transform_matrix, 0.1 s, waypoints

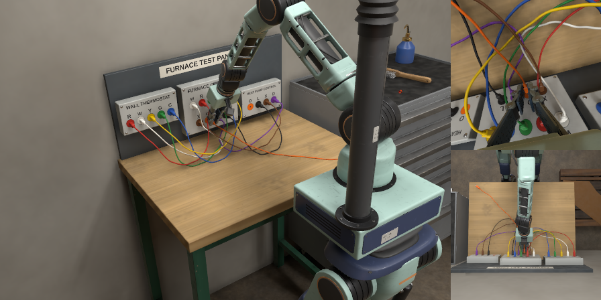R 711 48 92, 57 0 -82, -1 100 0, 11. Base. Camera -622 742 785, 77 -42 -48, -51 -86 -6
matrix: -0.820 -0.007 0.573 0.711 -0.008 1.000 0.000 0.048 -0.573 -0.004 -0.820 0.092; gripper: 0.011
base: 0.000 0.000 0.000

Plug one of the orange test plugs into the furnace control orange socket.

matrix: -0.817 -0.016 0.576 0.715 -0.011 1.000 0.013 0.047 -0.576 0.004 -0.818 0.092; gripper: 0.000
